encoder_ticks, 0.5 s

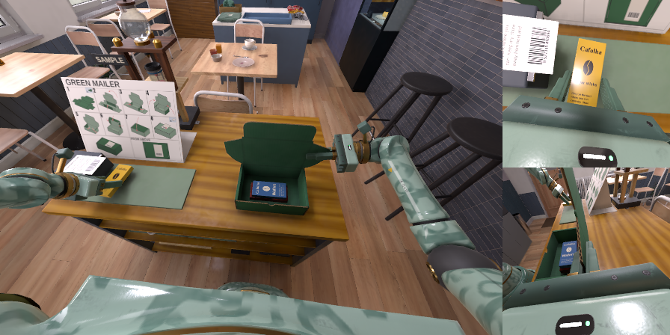R joints 36 31 -20 82 137 -93 -53, 516 -143 951, 4 97 -24, 99 -2 10, 2. L joints 38 98 -72 108 54 -18 41, 409 526 857, 60 -1 -80, -12 -99 -8, 53. Torso joints 319. Base. Head 6 53. Camera 147 8 1347, 60 6 -80, 10 -100 0
2460,2396,1821,2981,3609,988,1440,2,2483,3158,1233,3281,2662,1842,2510,53,319,0,0,2048,2112,2647

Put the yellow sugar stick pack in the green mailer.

2459,2396,1821,2978,3608,987,1440,0,2466,3154,1348,3448,2805,1713,2366,52,319,0,0,2048,2112,2647
